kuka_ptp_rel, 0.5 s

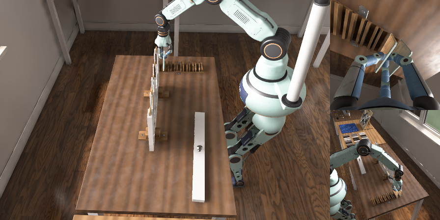R joints 26 47 81 3 47 -27, 523 -260 88, 0 0 -100, 100 -2 0, 1, tips 0 -10 147, 5 5 146, -6 5 146. Torso joints 303. Base. Camera 483 1149 1097, 1 -69 -72, -100 -2 0

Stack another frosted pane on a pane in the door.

PTP_REL {A1 0.12, A2 -2.91, A3 -0.31, A4 -0.18, A5 3.32, A6 -0.37}
GRIP(24.7)
SET_thumb({thumb_x 0.0, thumb_y 1.2, thumb_z -0.7})
SET_index({index_x -1.9, index_y -1.1, index_z -1.8})
SET_middle({middle_x 2.3, middle_y -1.5, middle_z -1.9})
